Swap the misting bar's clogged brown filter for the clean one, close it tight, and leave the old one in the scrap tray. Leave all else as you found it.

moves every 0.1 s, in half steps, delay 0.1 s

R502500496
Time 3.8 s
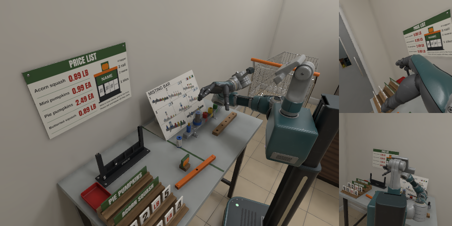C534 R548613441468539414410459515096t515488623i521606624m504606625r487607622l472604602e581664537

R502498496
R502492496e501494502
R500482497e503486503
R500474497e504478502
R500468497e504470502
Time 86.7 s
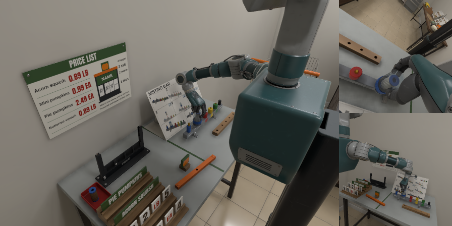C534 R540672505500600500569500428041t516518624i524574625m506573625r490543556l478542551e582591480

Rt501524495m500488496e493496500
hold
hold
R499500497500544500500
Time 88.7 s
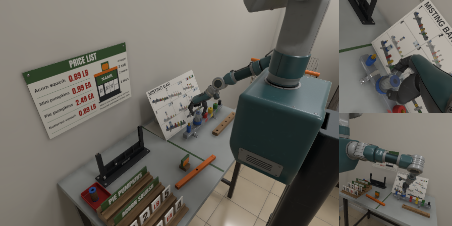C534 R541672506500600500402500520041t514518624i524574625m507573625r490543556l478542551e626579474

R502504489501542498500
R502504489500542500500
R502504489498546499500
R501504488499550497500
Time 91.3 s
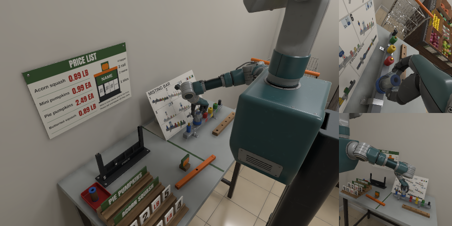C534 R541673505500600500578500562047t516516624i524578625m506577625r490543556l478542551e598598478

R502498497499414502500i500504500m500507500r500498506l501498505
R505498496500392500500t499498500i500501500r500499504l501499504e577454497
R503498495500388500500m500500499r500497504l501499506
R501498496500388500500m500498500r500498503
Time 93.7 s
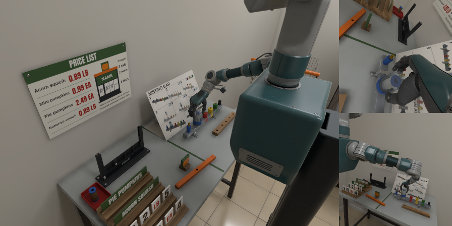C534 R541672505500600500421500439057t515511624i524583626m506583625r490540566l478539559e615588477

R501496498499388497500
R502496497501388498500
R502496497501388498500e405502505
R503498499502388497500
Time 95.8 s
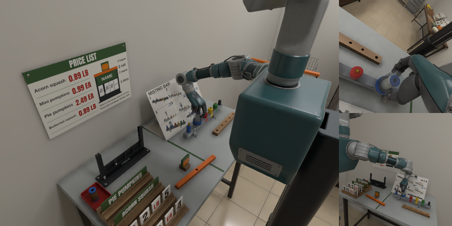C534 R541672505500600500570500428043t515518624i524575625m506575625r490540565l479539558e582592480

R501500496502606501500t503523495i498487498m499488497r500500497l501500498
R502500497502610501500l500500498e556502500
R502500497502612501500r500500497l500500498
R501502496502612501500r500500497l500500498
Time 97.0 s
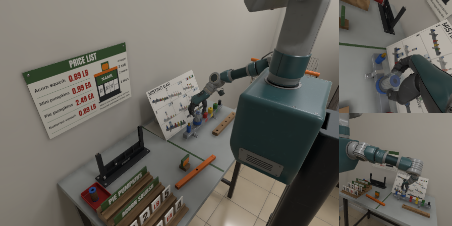C534 R541672506500600499401500484041t514518624i524574625m505574625r490541557l478541552e624584474

R502502494503548499500
R502502494501542498500
R503502492501540498500
R503502492501540498500
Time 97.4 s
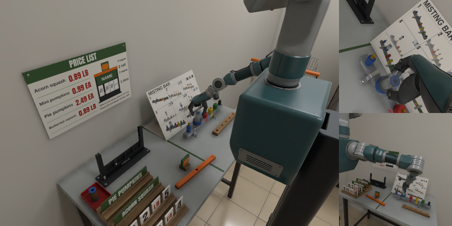C534 R541672506500600500403500523041t514518624i524574625m505574625r490542556l478542551e627579473

R503504492500542500500
R503502492501546498500
R501502491501546498500
R500502493501548498500
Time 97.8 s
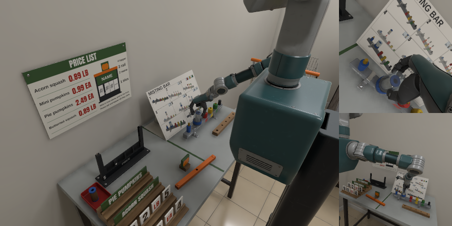C534 R541672506500600500414500551041t514519624i524574626m505574625r490542556l478542551e629579473

R500502493501552498500
R500502493501572498500
R499502494501596498500
R499502494501608498500e440538520
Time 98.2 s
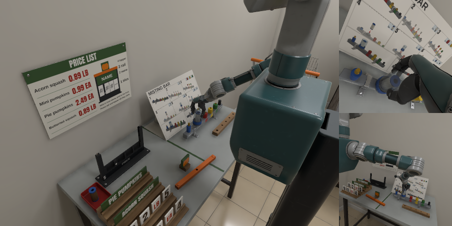C534 R541672506500600500442500581041t514518624i524574626m505574625r490542556l478542551e627582473

R501502496501610498500
R501502496501612498500e419540519
R501502496501612498500t504523495i498487497m501489497r500501500
R498500496501612498500
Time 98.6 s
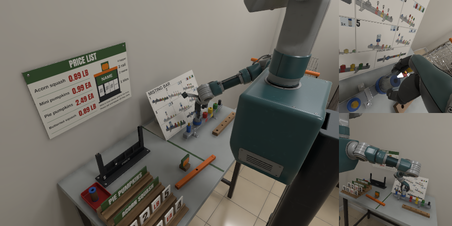C534 R541672506499600500516500599041t514518624i524574626m506574625r490542556l478542551e613590477

R499500494499604497500
R499500494499566497500
R499500494499526497500
hold
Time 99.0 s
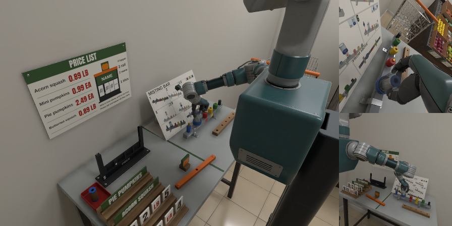C534 R541673506500600500575500567041t514518624i524574625m506574625r490543556l478542551e600597478

hold
Rt503518497i498491499m500491498
R498500496500502500500t501506499i499497499m500497499
Rt500499500i500501500m500501500
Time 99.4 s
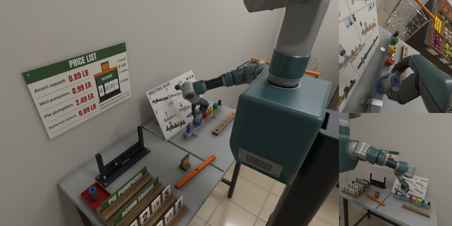C534 R541673506500600500576500565042t515518624i524575626m507575626r490543556l478542551e599597478

R499500497500500500500t500499500i500501500m500501500
R499500497t500498500i500501500m500501500
R499500497500492500500t500497500i500502500m500502500
R499500497500456500500t500494500i500505500m500505500r500499501l500499501e528480502
R502500497500414500500i500506500m500507500r500497503
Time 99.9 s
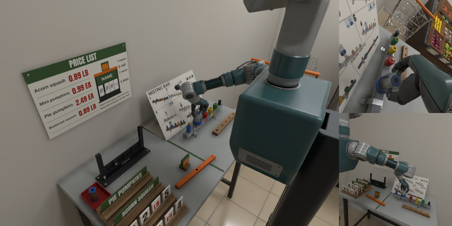C534 R541673506500600500575500566047t514516624i524577626m506578626r490543556l478542551e599597478

R503498495498392499500t501497500m500505500r500498506l501498505
R503498495498388499500i499502500m500502500r500499504l501499503
R501498496499390502500m500499500r500500503l501499506
R501500496499390502500r500500502l500499504
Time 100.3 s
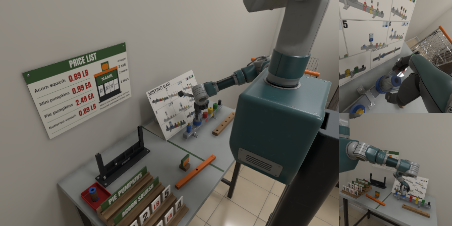C534 R541673506501600500516500599057t515511624i524583626m506584626r490540561l479540555e613590477

R501498496499388502500l500499504
R502498497499392502500r500500502
R502498497499414502500r500500502e530464492
R501498498501438503500r500500502
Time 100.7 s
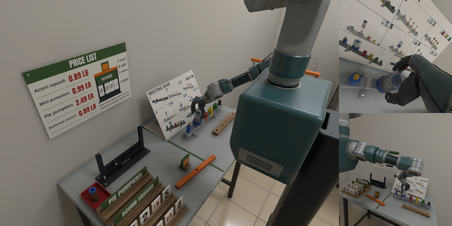C534 R541673505501600500441501581057t515511624i523583626m506583626r490540563l478539559e626582474

R500496500501450503500r500500502
R502500497500452500500
R501496498500454500500
R501498498500458500500
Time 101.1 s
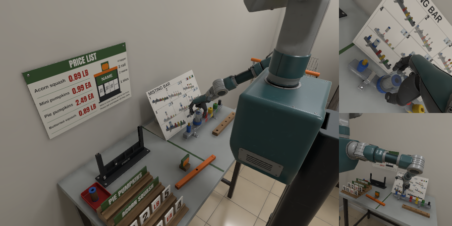C534 R541673505501600500414500551057t515511624i523583626m506583626r490540566l478539559e628579473

R501498498500460500500
R501500496500460500500
R499498494500460500500
R497498493500460500500
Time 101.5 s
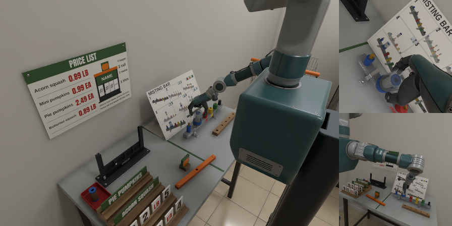C534 R541673506501600500403501524057t515511624i523583626m506583626r490540566l478539559e627578474

R499498494500448500500e485526504
R499498494498432499500
R501498496497422501500
R498496496499410502500
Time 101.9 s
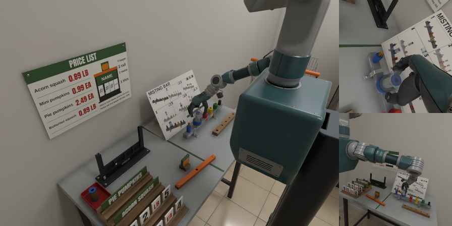C534 R541673506501600500401501487057t515511624i523583626m506583626r490540566l478539559e624582475

R499498497500396500500
R499498497500390500500
R499498497498388499500
R501498496499388497500
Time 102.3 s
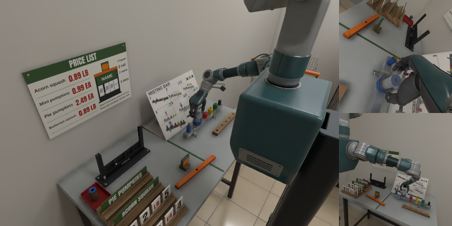C534 R541673506499600501433500425057t515511624i523583626m506583626r490540566l478539559e610589478

R501496498499388497500
R501498498499388497500e400504504
R501498498502388497500
R500496500502388497500
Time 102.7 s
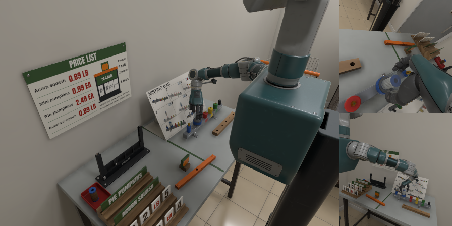C534 R541673505499600499507499400057t515511624i523583626m506583626r490540566l478539559e591594480

R503496499502394497500e451488500
R503496499501428498500
R502496501501470498500
R503500499501494498500
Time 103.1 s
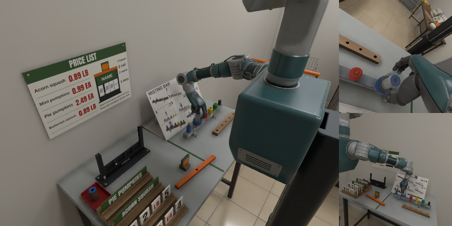C534 R541673505499600500569500428057t515511624i523583626m506583626r490540566l478539559e582591480

hold
Rt500503500i500498500m500497500
Rt500505500i500495500m500494500
Rt500505500
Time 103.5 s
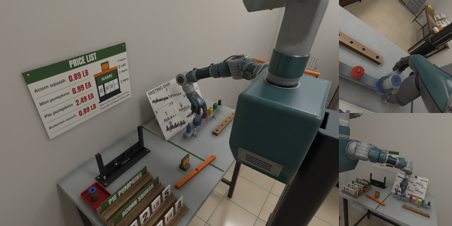C534 R541673506500600500571500430056t515511624i523583626m506582626r490540566l478539559e581591480

Rt500505500i500495500m500494500
Rt500504500i500495500m500494500
Rt500504500i500495500m500497500
Rt500499500i500494500m500500499
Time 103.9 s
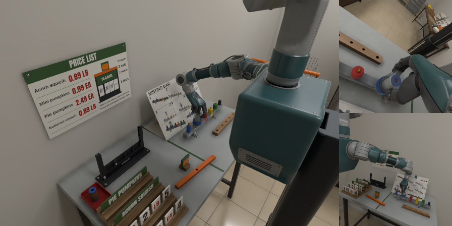C534 R541673506500600500571500430045t515516624i523576626m506576626r490540566l478539559e581591480

Rt500503500i500498500m500497499
R499498497500506500500t501512498i500495499m500492498r500500498l501500499
R499498497502540501500t501521496i499491498m500488497r500500497l501500497
R501500496503580499500t502524495i499489497m500487496
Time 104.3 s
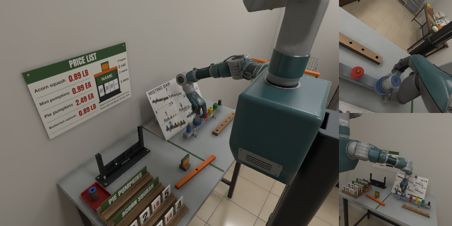C534 R541673506500600500568500427042t515517624i524574626m507575626r490540565l479539559e581591480

R501498496503604499500i499488498m499486496r500500497l501500497
R501498496502610501500t502523495r500500497l501500497e555504501
R501500496502612501500
R501500496503612502500r500500497l500500498
